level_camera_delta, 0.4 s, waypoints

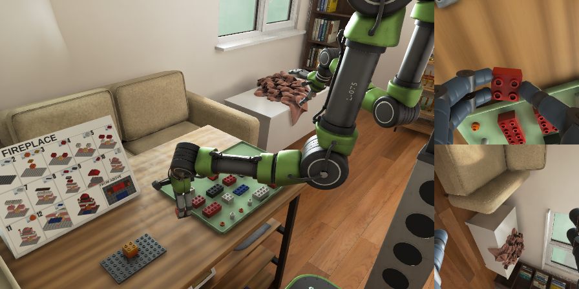R 382 482 1390, -45 50 74, -34 -86 38, 126, tips 0 -75 146, 12 74 147, -12 74 147. L -83 685 782, 2 100 -2, -37 2 93, 25, tips 0 21 144, 12 -22 146, -12 -22 146. Base. Camera 751, 2 50 87, 100 -4 0

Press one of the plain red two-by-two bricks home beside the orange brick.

R500500500t500500500i500500500m500500500 L411510419497452501485t500477490i500521493m500521492 B500500500
